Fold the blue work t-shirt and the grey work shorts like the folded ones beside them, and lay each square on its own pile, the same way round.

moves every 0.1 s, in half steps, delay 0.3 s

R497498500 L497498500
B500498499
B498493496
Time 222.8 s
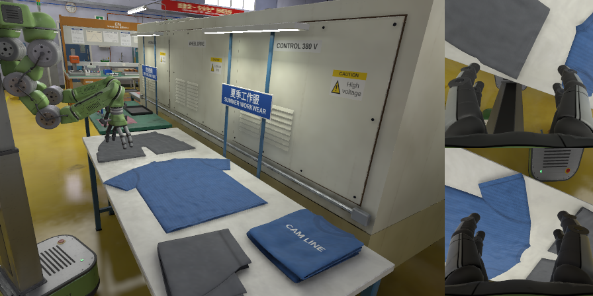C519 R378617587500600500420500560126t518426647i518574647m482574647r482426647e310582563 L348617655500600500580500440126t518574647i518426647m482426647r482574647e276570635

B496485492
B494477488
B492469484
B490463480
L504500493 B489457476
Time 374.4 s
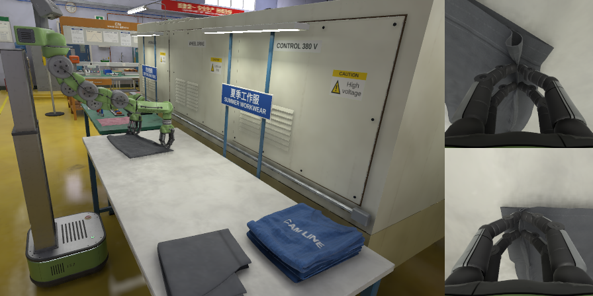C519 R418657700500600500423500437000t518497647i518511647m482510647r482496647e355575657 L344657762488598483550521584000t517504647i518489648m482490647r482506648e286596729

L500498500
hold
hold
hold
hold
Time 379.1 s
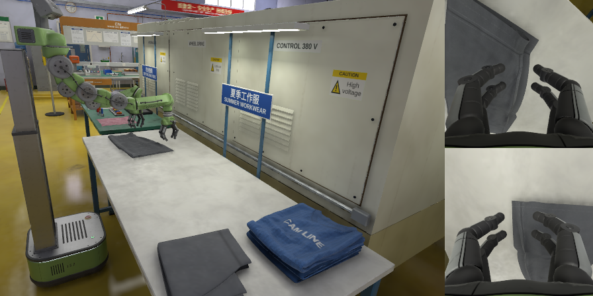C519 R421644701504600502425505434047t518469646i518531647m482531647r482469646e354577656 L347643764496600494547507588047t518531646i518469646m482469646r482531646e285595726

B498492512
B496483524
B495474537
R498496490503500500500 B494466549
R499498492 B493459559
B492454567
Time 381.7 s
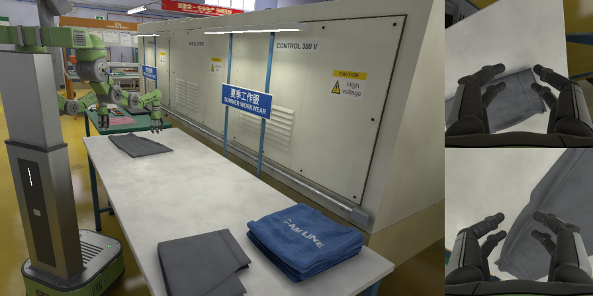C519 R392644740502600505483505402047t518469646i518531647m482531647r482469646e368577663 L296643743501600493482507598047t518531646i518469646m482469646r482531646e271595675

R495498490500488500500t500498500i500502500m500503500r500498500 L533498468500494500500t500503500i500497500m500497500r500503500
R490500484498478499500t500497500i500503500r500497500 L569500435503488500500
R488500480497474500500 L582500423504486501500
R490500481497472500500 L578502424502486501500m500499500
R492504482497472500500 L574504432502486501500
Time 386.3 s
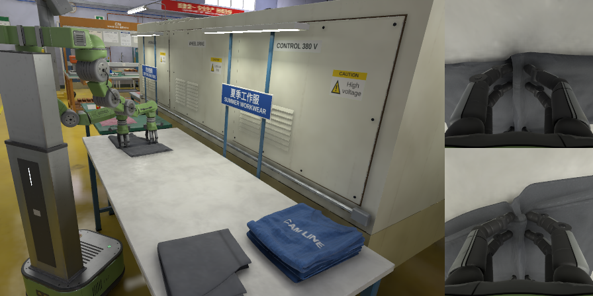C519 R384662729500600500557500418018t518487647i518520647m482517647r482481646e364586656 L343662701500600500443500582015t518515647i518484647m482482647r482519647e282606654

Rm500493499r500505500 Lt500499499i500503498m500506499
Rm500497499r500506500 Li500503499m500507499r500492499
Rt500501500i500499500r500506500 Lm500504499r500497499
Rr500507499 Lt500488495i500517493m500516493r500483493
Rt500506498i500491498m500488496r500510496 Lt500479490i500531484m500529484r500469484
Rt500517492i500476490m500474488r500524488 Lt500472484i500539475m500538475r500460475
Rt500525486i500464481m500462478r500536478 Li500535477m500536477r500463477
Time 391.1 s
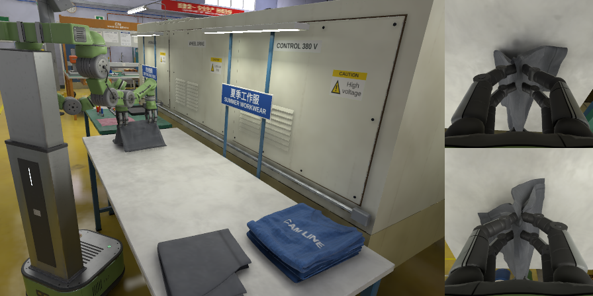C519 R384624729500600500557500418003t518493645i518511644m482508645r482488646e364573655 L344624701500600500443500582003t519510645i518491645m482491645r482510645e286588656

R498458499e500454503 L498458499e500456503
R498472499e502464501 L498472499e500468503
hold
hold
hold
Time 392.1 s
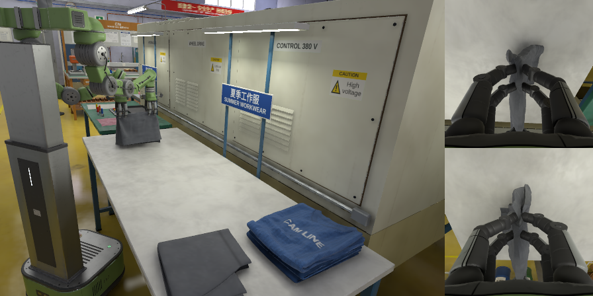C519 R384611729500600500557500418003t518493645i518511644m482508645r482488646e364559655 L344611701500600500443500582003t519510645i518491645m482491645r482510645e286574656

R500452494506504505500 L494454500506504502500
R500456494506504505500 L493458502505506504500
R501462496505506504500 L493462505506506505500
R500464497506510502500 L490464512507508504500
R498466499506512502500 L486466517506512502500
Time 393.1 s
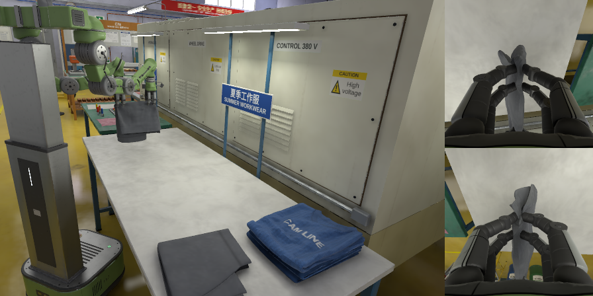C519 R384592729495599511546512412002t518493645i518511644m482507645r482487646e365555653 L340592707495599510454489588003t519510646i518491645m482491645r482510645e286559656

R491484498504522501500 L477482533503522503500
R490486497503522500500 L478484531503522503500
R490486497503522500500 L478486531504522501500
R488486495503522500500 L478486531506522500500
R488486495503524500500 L479486534504522501500
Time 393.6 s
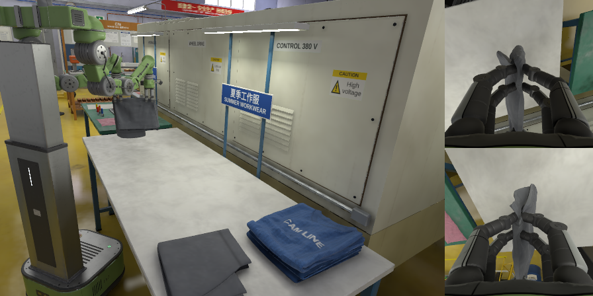C519 R382587729495599516527517405002t518493645i518511644m482507645r482488646e364556651 L334587716496599515473485595003t519510645i518491645m482491645r482510645e284556658

R487486494502524501500 L480486536504524501500
R485488495502524501500 L482488537503524500500
R485490495503524500500 L482490537503524500500
R484490494503524500500 L482490537503524500500
R481490494503524500500 L482490537503526500500
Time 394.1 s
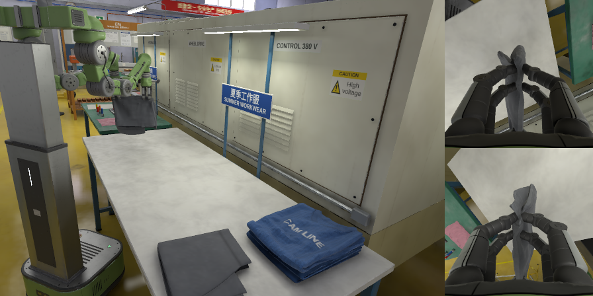C519 R379584729498598519507519402002t518493645i518510644m482507645r482488646e362557650 L329584726499598518494482598003t519510645i518491645m482491645r482510645e283555662

R481490494501526498500 L483490538503526500500
R481492494500528500500 L485492539503526500500
R478494495500526500500 L486494541503526500500
R478496495500526500500 L486494541501528498500
R478496495500526500500 L487496539501526498500
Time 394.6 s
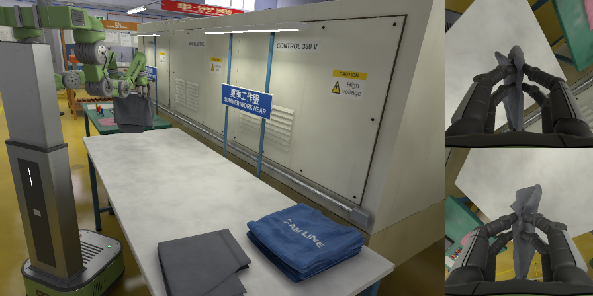C519 R375582728503598521484521403002t518493645i518510644m482507645r482488646e359559649 L326582736503598519516480597003t519510645i518491645m482491645r482510645e282553667

R485496495500518500500 L492496525503516500500
L496496507503506500500
hold
hold
hold
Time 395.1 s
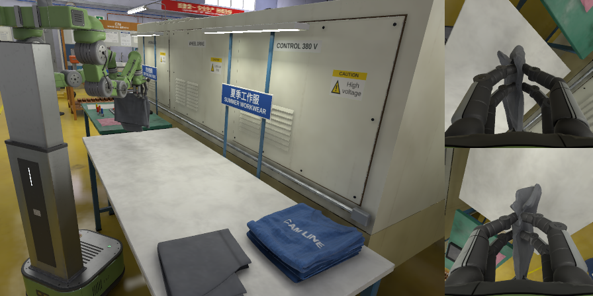C519 R370582728507598520465521409001t518493645i518510644m482507645r482488646e356559649 L324582745507598519534480592003t519510645i518491645m482491645r482510645e281551673

L498498496500500500500
hold
L498498499
hold
hold
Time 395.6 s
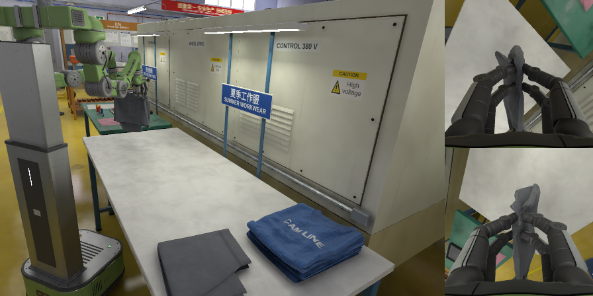C519 R370582728507598520465521409001t518493645i518510644m482507645r482488646e356559649 L324582745507598519535479591003t519510645i518491645m482491645r482510645e281551673

hold
hold
hold
B499499499
B498496498
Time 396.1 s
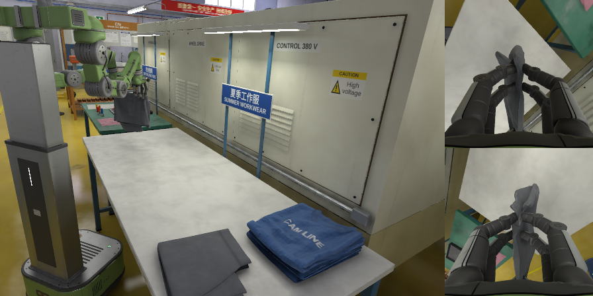C519 R370582728507598519465521409001t518493645i518510644m482507645r482488646e356559649 L324582745507598519535479591003t519510645i518491645m482491645r482510645e281551673

B497491495
B495486493
B493481490
B490477488
B489472486
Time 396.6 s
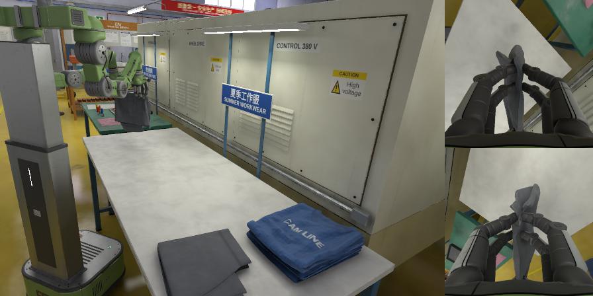C519 R372582726508598519465521409001t518493645i518510644m482507645r482488646e358559648 L326582744508598519535479591003t519510645i518491645m482491645r482510645e283551672

B487468484
B485464481
B484461479
B482457477
B481454476
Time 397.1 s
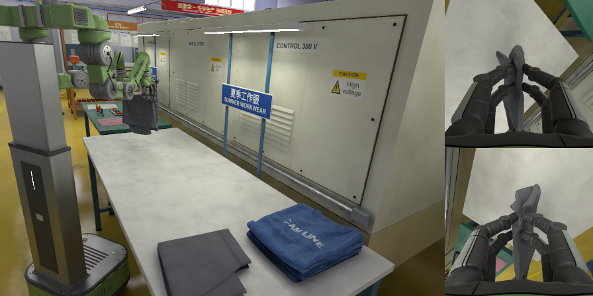C519 R390582711508598519460521411001t518493645i518510644m482507645r482488646e370559635 L345582731509598519540479589003t519510645i518491645m482491645r482510645e297551663

B479451474
B478447472
B476444470
L500496494 B475442469
B474439468
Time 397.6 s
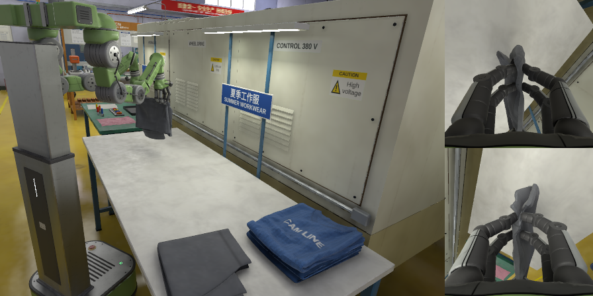C519 R419582684510598518452521415001t518493645i518510644m482507645r482488646e391559611 L375582708510598518548479586003t519510645i518491645m482491645r482510645e320551645

B474437467
B473436466
B472434465
B471432464
B471432464
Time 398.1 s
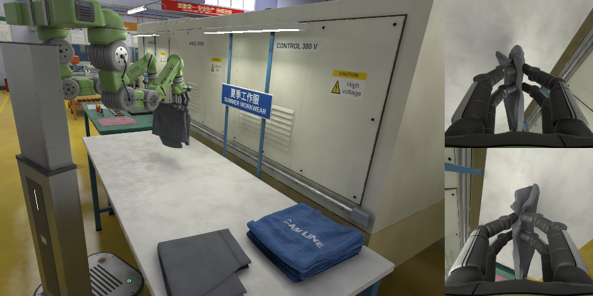C519 R452582644512598517443521421001t518493645i518510644m482507645r482488646e415559576 L412582673512598517557479579003t519510645i518491645m482491645r482510645e349551618

R500496494 B470432464
B470431464
B470431464
B471431463
B471432464
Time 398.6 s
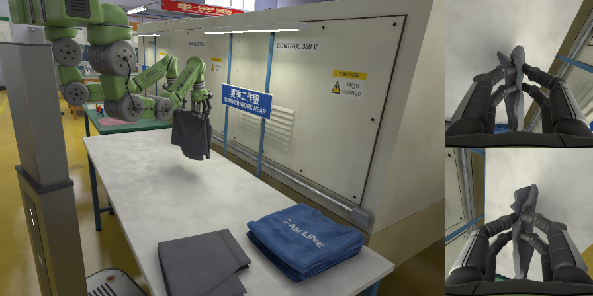C519 R484582595514598515433521429001t518493645i518510644m482507645r482488646e439559532 L448582629514598515567479571003t519510645i518491645m482491645r482510645e378551582

B471433464
B471434465
B473436466
B474437467
B474439468
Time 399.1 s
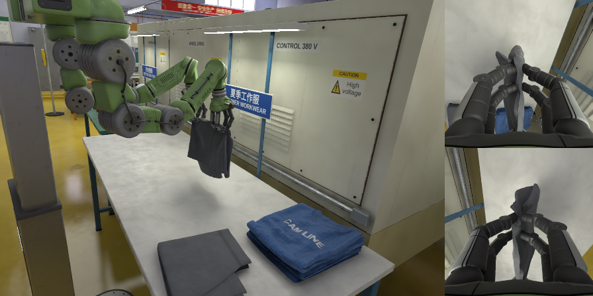C519 R510582542516598513424521438001t518493645i518510644m482507645r482488646e456559486 L479582580516598513576480561003t519510645i518491645m482491645r482510645e403551543

B475442469
B476444470
B478447472
B480451474
B481454476
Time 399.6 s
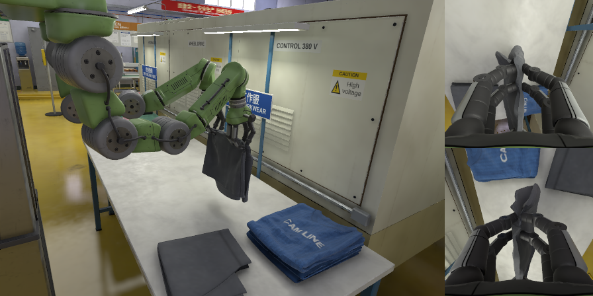C519 R526582491517598511417521448001t518493645i518510644m482507645r482488646e466559442 L500582533517598511583479552003t519510645i518491645m482491645r482510645e420551505

B482457478
B484461480
B486466481
B487469483
B489473486
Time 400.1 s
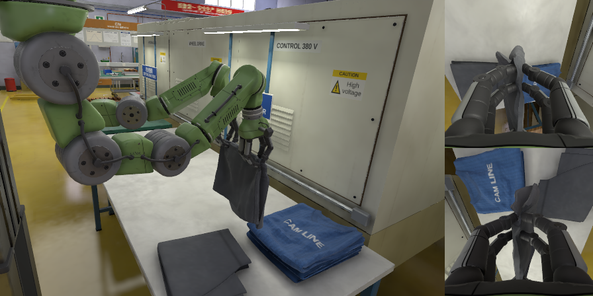C519 R534582452518598510413521456001t518493644i518510644m482507645r482488646e471559407 L512582496518598509587479544003t519510645i518491645m482491645r482510645e431551474

B491477489
B493483491
B495487493
B497492495
B499496498
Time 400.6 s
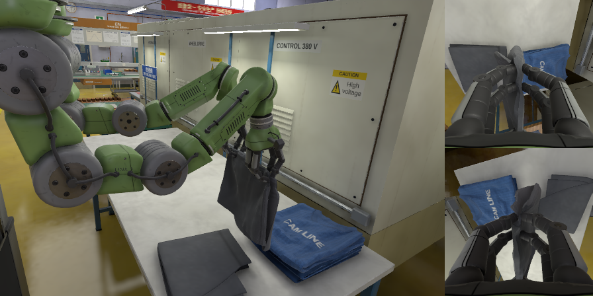C519 R538581428519598509411521460001t518493644i518510644m482507645r482488646e472559385 L518582474519598508589479540003t519510645i518491645m482491645r482510645e436551455

hold
hold
hold
hold
hold
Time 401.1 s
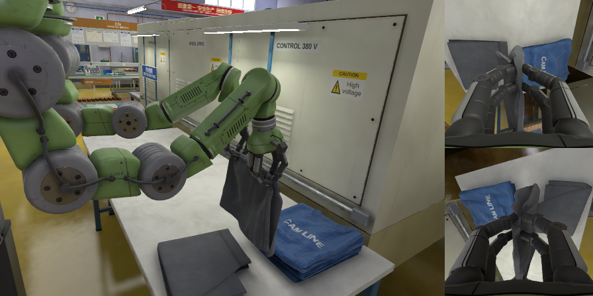C519 R538582424519598508410521461001t518493644i518510644m482507645r482488646e472559380 L519582470519598508590479539003t519510645i518491645m482491645r482510645e437551450

hold
hold
hold
R497498500 L497498500
hold
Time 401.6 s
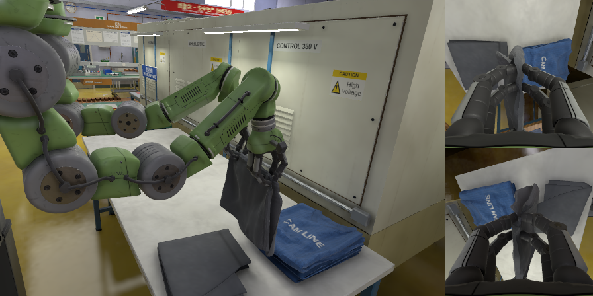C519 R538582424519598508410521461001t518493644i518510644m482507645r482488646e472559380 L519582470519598508590479539003t519510645i518491645m482491645r482510645e437551450

hold
hold
hold
hold
hold
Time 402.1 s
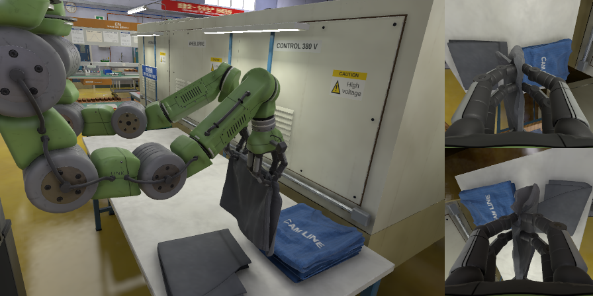C519 R538582424519598508410521461001t518493644i518510644m482507645r482488646e472559380 L519582470519598508590479539003t519510645i518491645m482491645r482510645e437551450

hold
hold
hold
hold
hold
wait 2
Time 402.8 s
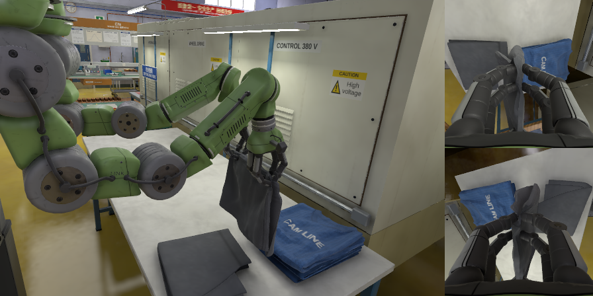C519 R538582424519598508410521461001t518493644i518510644m482507645r482488646e472559380 L519582470519598508590479539003t519510645i518491645m482491645r482510645e437551450

hold
hold
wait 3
R495516496 L494516498
R494536495499500502500e494518495 L493534496499500502500
R491546495e489518491 L491544495500500503500
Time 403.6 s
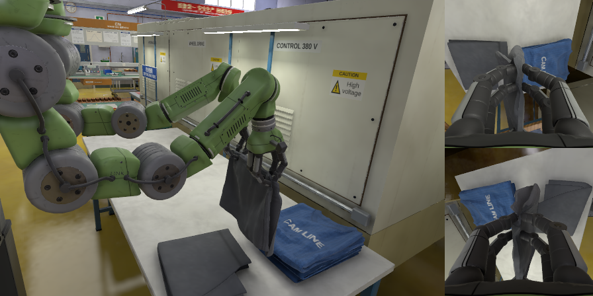C519 R538582424519598508410521461001t518493644i518510644m482507645r482488646e472559380 L519582470519598508590479539003t519510645i518491645m482491645r482510645e437551450

R491542495e491522492 L488542495e498512499
R490542494500500500500e495516496 L487540494500500500500e487526497
R488538492 L485536493
R485536493500500500500 L485536493500500500500
R484534491 L485536493
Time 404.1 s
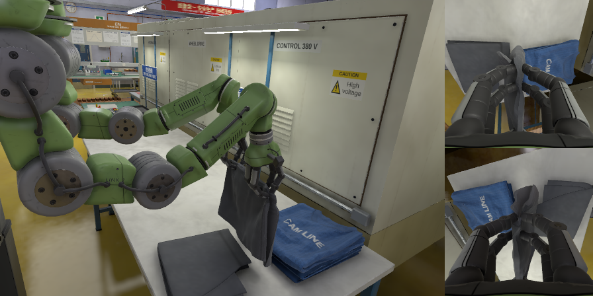C519 R537591424518598508410520461001t518493644i518510644m482507645r482488646e469564378 L517591469517598508590481539003t519510645i518491645m482491645r482510645e435556450

R484532491 L482534493
R482534490 L481532492
R479532490501500498500 L479530490501500498500
R478530489 L477530490
R475526489 L475528489500500497500
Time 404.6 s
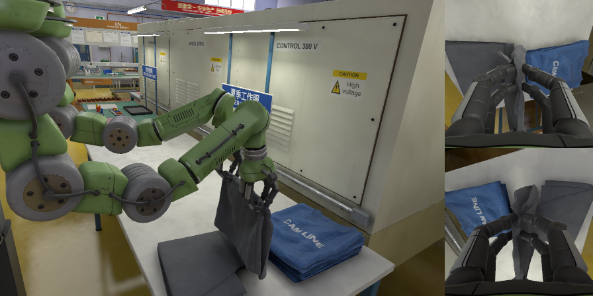C519 R533601422518598508410519461001t518493644i518510644m482507645r482488646e465570376 L513601467517598508590481539003t519510645i518491645m482491645r482510645e431563449

R475524489500500497500 L477524490
R484516491 L484514494
hold
L497500500
hold
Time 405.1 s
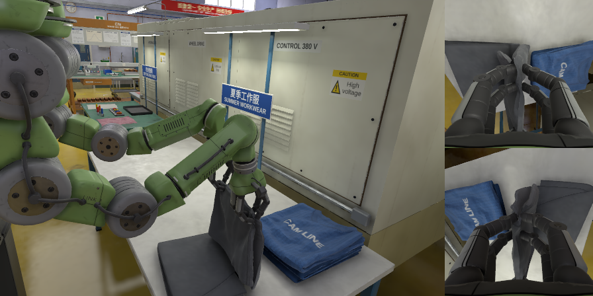C519 R528609420519598508411521461001t518493644i518510644m482507644r482488646e459576372 L508609465519598508590480539003t519510645i518491645m482491645r482510645e424568447

hold
hold
hold
hold
hold
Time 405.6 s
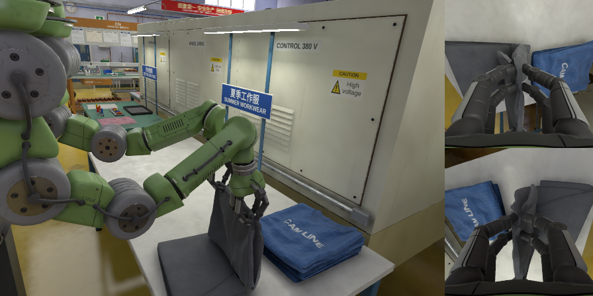C519 R528609420519598508411521460001t518493644i518510644m482507644r482488646e458576371 L508609465519598508590480539003t519510645i518491645m482491645r482510645e423569447

hold
hold
hold
hold
hold
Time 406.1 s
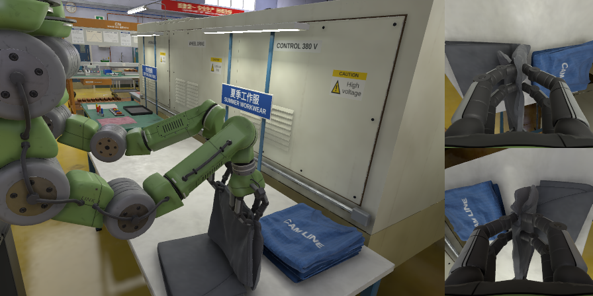C519 R528609420519598508411521460001t518493644i518510644m482507644r482488646e458576371 L508609465519598508590480539003t519510645i518491645m482491645r482510645e423569447

hold
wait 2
R462520483504500495500 L462514483502500494500
R426544466506500490500 L426532466506500490500
R404556455507502485500 L406544456507500485500
R409554456507502482500 L407546457507500482500
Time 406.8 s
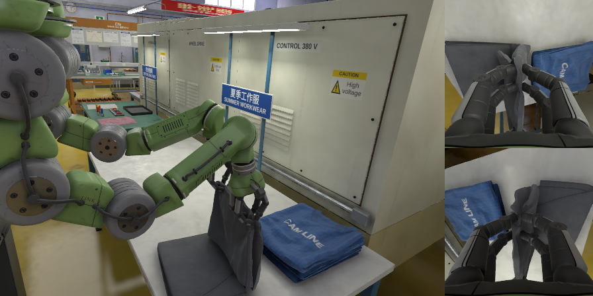C519 R528609419520598509411522461001t518493644i518510644m482507644r482488646e458576371 L508609465519598508589479539003t519510645i518491645m482491645r482510645e423569447

R421562464507500482500 L421560464507500482500
R437570472507500482500 L437570472509500484500
R446574474509500484500 L447578476509502484500
R450572475507500485500 L450578475507502482500
R450570475507500485500 L447574476506500484500
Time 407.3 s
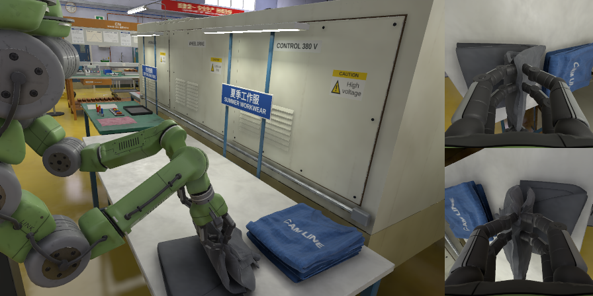C519 R506625410534593515415537463001t518493645i518510644m482507644r482488647e433588353 L486623455533593515585464538003t519510645i518491645m482491645r482510645e393579441

R450564475507500485500r500537476 L447568476505500485500
R453552478506500487500 L453558478505500488500
R462542483505500491500 L462546483503500490500
R479524490 L479528490502502494500
hold
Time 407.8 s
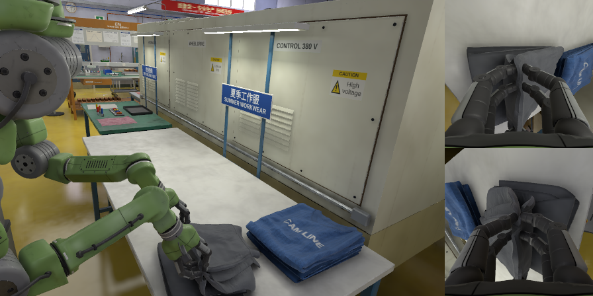C519 R493642404546587520421550465001t518493645i518510643m482506644r482487647e416589334 L473641450546587520579450535003t519510645i518492645m482492645r482510645e370583443

R501502498 L500502500
hold
hold
hold
R487508494500500497500 L487508494501500498500
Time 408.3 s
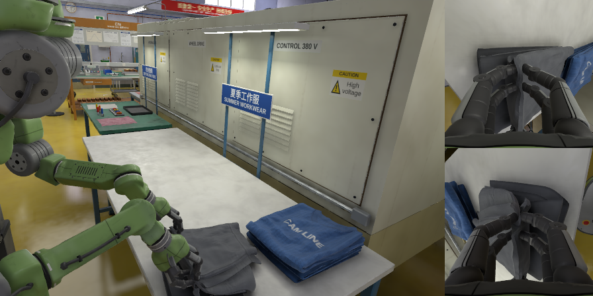C519 R489646403548585522422553466001t518493645i518510643m482506644r482487647e413588327 L469646448549585521578447534003t519510645i518492645m482492645r482510645e363582445

R475516489501502496500 L477516490503500497500
R472518487502502494500 L472520487502500494500
R475516489504500495500 L474518488
R478516489504500495500 L475518489501500496500
R479514490503500497500 L481514492501500496500
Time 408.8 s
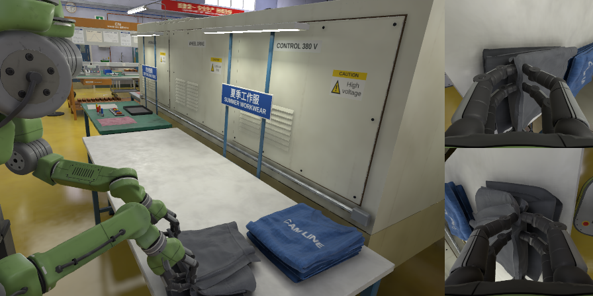C519 R486649401550584521423554467001t518493645i518510643m482506644r482487647e413587325 L466648447550584522577446534003t519510645i518492645m482492645r482510645e362582447

R488510492 L487510494
hold
hold
hold
R498498499
